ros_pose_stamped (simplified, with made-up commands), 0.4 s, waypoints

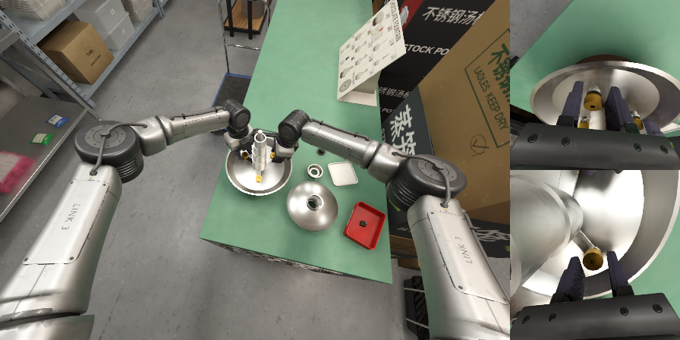R 586 -57 91, -1 19 -98, 100 6 0, 33. L 592 70 92, -16 -10 -98, 56 -83 0, 33. Base. Camera 221 4 716, 43 3 -90, 6 -100 0
right_pose: {position: {x: 0.5858, y: -0.0572, z: 0.0913}, orientation: {x: -0.682, y: -0.726, z: -0.064, w: 0.070}}
right_gripper: {position: 0.0335}
left_pose: {position: {x: 0.5920, y: 0.0705, z: 0.0915}, orientation: {x: 0.952, y: 0.290, z: -0.093, w: 0.026}}
left_gripper: {position: 0.0327}
base: {forward: 0.0000, left: 0.0000, turn_left: 0.000}

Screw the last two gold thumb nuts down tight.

right_pose: {position: {x: 0.5954, y: -0.0512, z: 0.0920}, orientation: {x: -0.304, y: -0.948, z: -0.029, w: 0.091}}
left_pose: {position: {x: 0.5824, y: 0.0769, z: 0.0920}, orientation: {x: 0.738, y: 0.668, z: -0.072, w: 0.063}}
base: {forward: 0.0000, left: -0.0001, turn_left: 0.000}
